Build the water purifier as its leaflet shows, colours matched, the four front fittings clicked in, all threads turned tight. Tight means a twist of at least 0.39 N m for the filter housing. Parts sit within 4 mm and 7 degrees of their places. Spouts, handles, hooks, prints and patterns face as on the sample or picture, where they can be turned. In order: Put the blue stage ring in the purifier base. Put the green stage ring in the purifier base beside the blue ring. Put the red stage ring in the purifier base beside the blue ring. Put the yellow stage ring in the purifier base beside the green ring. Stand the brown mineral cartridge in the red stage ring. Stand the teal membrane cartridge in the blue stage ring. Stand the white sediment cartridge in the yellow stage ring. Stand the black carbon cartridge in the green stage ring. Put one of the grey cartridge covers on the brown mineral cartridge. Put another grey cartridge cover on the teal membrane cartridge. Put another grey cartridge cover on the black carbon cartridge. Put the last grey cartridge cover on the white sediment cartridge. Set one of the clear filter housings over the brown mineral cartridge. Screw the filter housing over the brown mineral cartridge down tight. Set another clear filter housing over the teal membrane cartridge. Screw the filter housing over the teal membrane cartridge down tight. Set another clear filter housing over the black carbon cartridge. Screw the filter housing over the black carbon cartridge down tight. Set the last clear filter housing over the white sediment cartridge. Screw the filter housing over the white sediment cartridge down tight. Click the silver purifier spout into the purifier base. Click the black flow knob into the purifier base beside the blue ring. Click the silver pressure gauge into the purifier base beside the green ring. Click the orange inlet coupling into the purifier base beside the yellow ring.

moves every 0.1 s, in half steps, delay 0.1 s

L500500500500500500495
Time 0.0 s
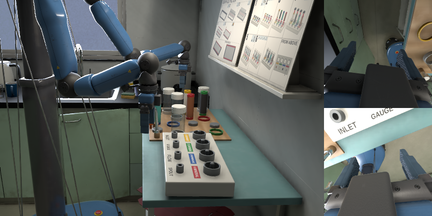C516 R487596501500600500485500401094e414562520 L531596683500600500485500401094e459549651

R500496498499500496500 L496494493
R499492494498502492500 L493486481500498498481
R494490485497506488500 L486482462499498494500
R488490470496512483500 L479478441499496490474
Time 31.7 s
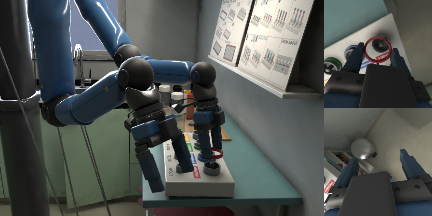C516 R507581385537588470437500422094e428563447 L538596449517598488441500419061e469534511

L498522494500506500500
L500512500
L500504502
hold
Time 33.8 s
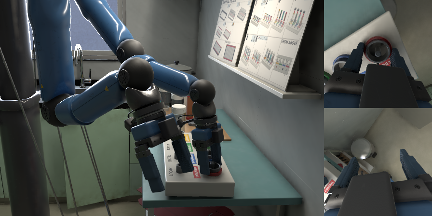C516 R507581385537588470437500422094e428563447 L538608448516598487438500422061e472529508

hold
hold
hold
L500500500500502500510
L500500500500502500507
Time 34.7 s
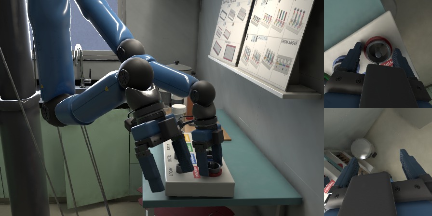C516 R507581385537588470437500422094e428563447 L538609448516598487437500422069e472529508

hold
hold
L500484500
L500466504
L498450518
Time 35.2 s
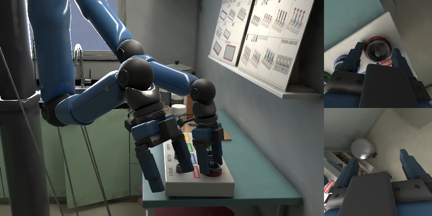C516 R507581385537588470437500422094e428563447 L538606448516598487437500422068e472530508

L499438536498500498500
L500444566
L498456590
L499472602502498502500
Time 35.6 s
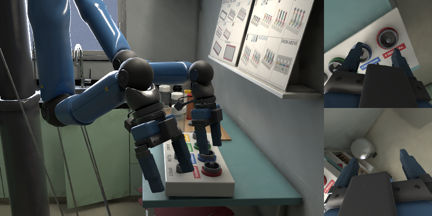C516 R507581385537588470437500422094e428563447 L538594459517597486437500422068e467539516

L499482606
L499486606502500502500
L499486606
L499486608502500502500
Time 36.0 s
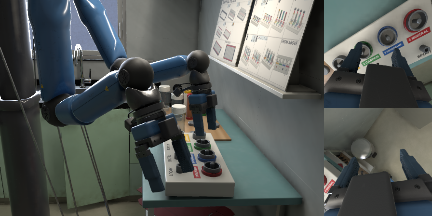C516 R507581385537588470437500422094e428563447 L538590482516598487437500422068e462548529

L499486608
L499486606502500502500
L499486606504500502500
L499486606
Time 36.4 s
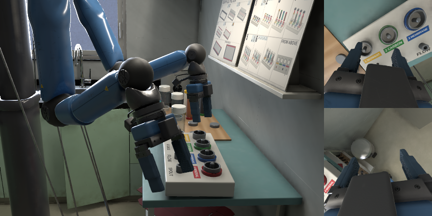C516 R507581385537588470437500422094e428563447 L537587505515598488437500422068e458553539

L499484606
L499484606
L501486604502500500500
L501486606504500496500
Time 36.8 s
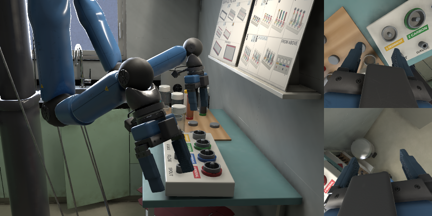C516 R507581385537588470437500422094e428563447 L537583529515598488437501422068e455555548

L501484606504500492500
L501484604504500490500
L501484604504498492500
L501484606504498494500
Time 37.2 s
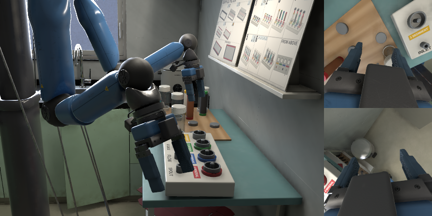C516 R507581385537588470437500422094e428563447 L537580552521597490437506422068e453557556

L501484606506500494500
L501486606508500494500
L501484606508500496500
L501484606506498496500
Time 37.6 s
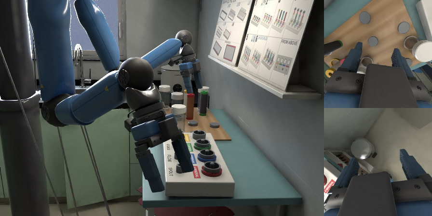C516 R507581385537588470437500422094e428563447 L537576576525597494438512423068e453557562

L501484606508498496500
L499484606508500498500
L499486604506500502500
L499484604506498502500
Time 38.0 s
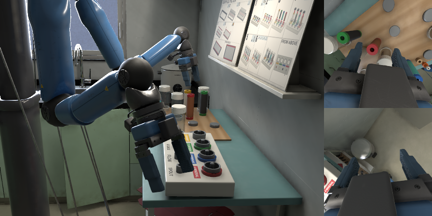C516 R507581385537588470437500422094e428563447 L537573600527596499438517423068e456554571

L499484606506498504500
L497486606502500506500
L495490604500500510500
L495504600496498514500
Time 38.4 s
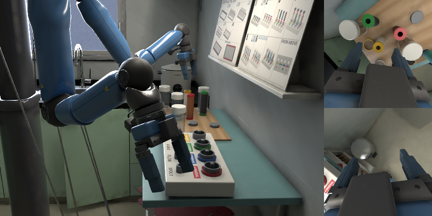C516 R507581385537588470437500422094e428563447 L537570624523597501438516423068e462548582

L494522594492498516500
L496554568492500516500
L497584540494500512500
L498600516496500506500
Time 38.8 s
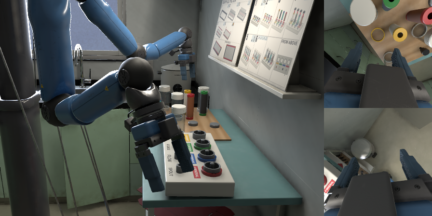C516 R507581385537588470437500422094e428563447 L536579641511599495437504422068e468539594

L498604502
L498602496
L500598496
L500582498
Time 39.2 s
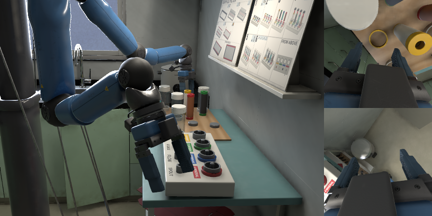C516 R507581385537588470437500422094e428563447 L535601643510599494437501422068e468538596

L500560498
L500542498500500502500
L500526498
L500510500500500502500
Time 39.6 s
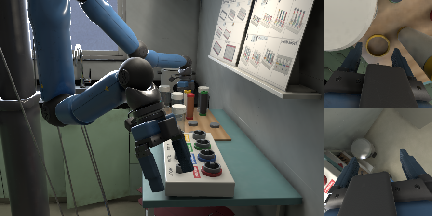C516 R507581385537588470437500422094e428563447 L535614643509599494437501422068e470536597

hold
hold
hold
L500512500
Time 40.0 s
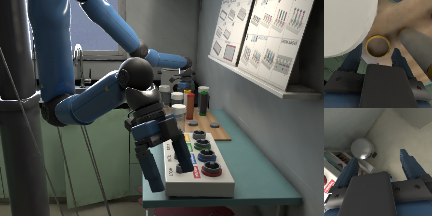C516 R507581385537588470437500422094e428563447 L535614643508599494437500422068e471535597

L500522500
L500524500
L498522500
L500514500
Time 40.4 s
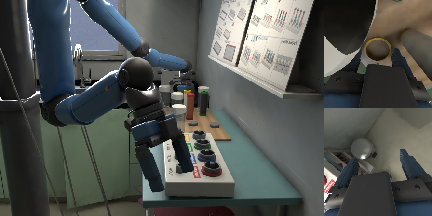C516 R507581385537588470437500422094e428563447 L535619643508599494437500422068e472532599

hold
hold
L498498500500500500489
hold
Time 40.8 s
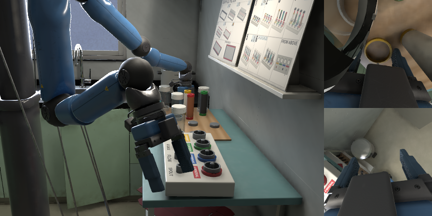C516 R507581385537588470437500422094e428563447 L535620643508599494437500422068e473531599

hold
hold
hold
hold
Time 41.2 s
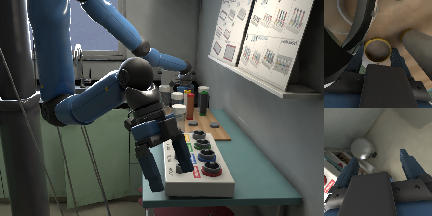C516 R507581385537588470437500422094e428563447 L535620643508599494437500422061e473531599

hold
L500500498500500500495
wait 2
L500500500
hold
L500498500
L500484500
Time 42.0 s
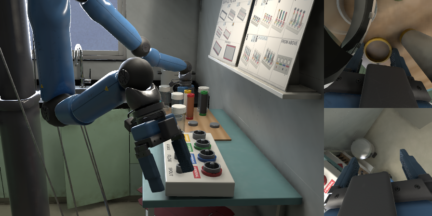C516 R507581385537588470437500422094e428563447 L535620642508599494437500422061e473531599

L500466500
L500444500500500498500
L500424500
L498406500502500498500
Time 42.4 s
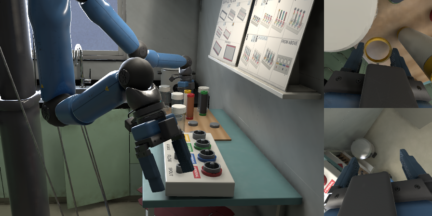C516 R507581385537588470437500422094e428563447 L535611643509599494437501422061e470536597

L500396500
L500396490498498500500
L501400476498494500500
L501424446500494500500
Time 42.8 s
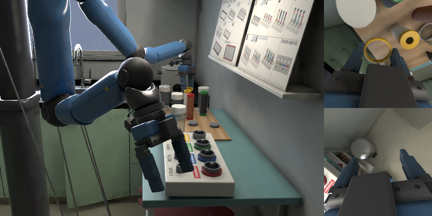C516 R507581385537588470437500422094e428563447 L535588641510599495438502421061e467539594

L502448418500494500500
L503474402500492498500
L503492394502492494500
L503502392502494492500
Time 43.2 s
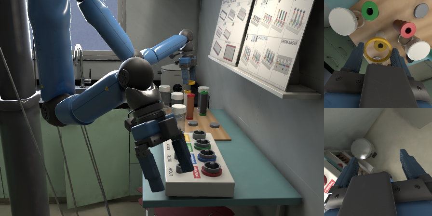C516 R507581385537588470437500422094e428563447 L536579623512599497443504418061e465545586

L503504392502494492500
L503506392500492494500
L503506394498492496500
L503504394496494494500
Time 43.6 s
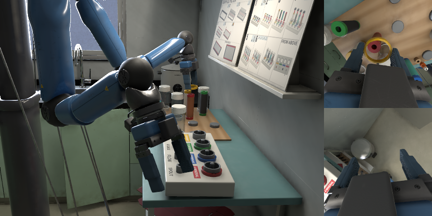C516 R507581385537588470437500422094e428563447 L536579599518598499448508415061e459553573

L503504394496494494500
L503506394496492498500
L501506394496492502500
L501504394494494504500
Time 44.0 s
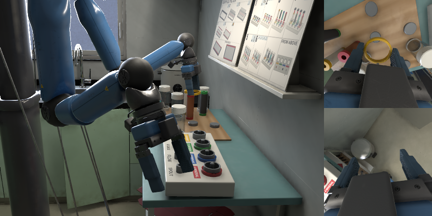C516 R507581385537588470437500422094e428563447 L537581575520598498453508412061e454556563

L499504392494494504500
L499504394496494502500
L501504394496492502500
L501504394496492504500
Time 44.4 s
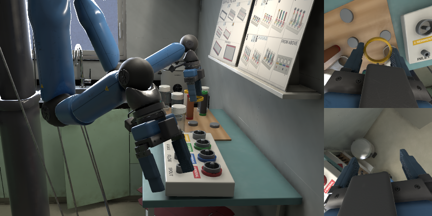C516 R507581385537588470437500422094e428563447 L537582551518598496458504409061e453557556

L499506394496494506500
L499512394498494508500
L501520398500492508500
L500540412500492506500
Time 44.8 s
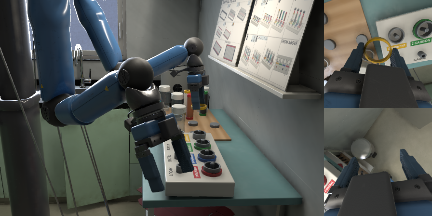C516 R507581385537588470437500422094e428563447 L537584528513599496463501407061e456555548

L500556430498494502500
L499560458498496500500
L500554484
L498540498500498500500
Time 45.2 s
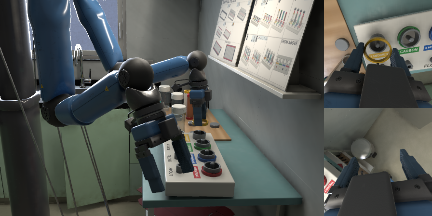C516 R507581385537588470437500422094e428563447 L537596514511599496467500406061e457554543

L498526502500498502500
L498514502
hold
hold
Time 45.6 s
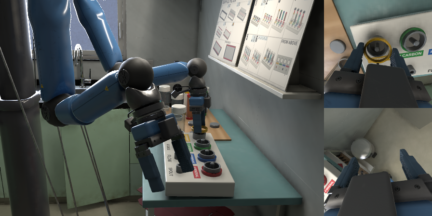C516 R507581385537588470437500422094e428563447 L537601514510599496468500405061e456554543

L500498500
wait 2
L500502500
L500506502
L500510502
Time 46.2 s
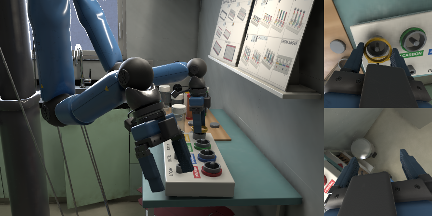C516 R507581385537588470437500422094e428563447 L537601514510599496468500405061e456554543

L500510500
L500510500
L500510500
L500510500
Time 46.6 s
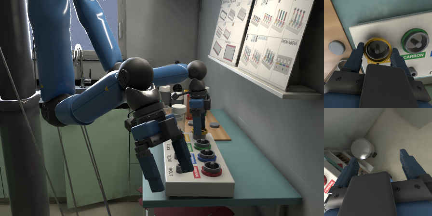C516 R507581385537588470437500422094e428563447 L537604515510599496468500405061e456555543

L498508500
L498508500
L500510500
L500510500
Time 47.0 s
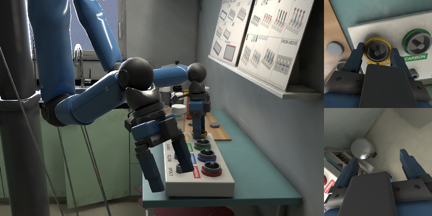C516 R507581385537588470437500422094e428563447 L537606515510599496468500405061e456555543

L500508500
L500508500
L500510500
L500508500
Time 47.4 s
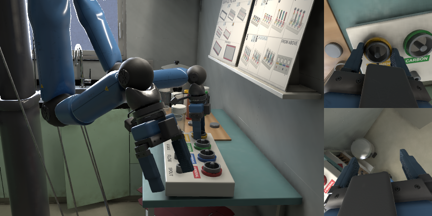C516 R507581385537588470437500422094e428563447 L537608515510599496468500405061e456555543

hold
hold
L498500500500500500510
L498500500500500500507
hold
